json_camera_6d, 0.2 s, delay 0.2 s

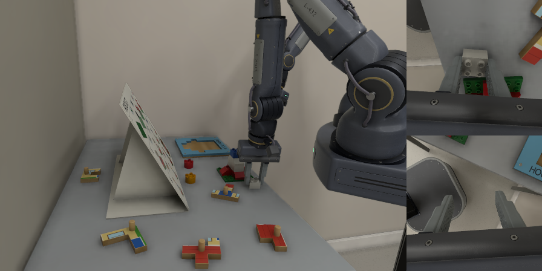R 215 -48 999, -29 96 3, -67 -23 70, 56. L 148 129 814, -5 90 44, -100 -2 -8, 31. Base. Camera 367, 4 -96 -28
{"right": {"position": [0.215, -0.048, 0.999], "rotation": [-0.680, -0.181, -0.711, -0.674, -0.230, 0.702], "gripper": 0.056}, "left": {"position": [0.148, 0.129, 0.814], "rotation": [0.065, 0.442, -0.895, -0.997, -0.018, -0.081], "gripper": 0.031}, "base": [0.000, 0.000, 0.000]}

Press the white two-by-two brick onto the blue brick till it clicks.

{"right": {"position": [0.215, -0.048, 0.999], "rotation": [-0.680, -0.180, -0.711, -0.674, -0.230, 0.702], "gripper": 0.056}, "left": {"position": [0.145, 0.076, 0.808], "rotation": [0.086, 0.442, -0.893, -0.995, -0.012, -0.101], "gripper": 0.000}, "base": [0.000, 0.000, 0.000]}
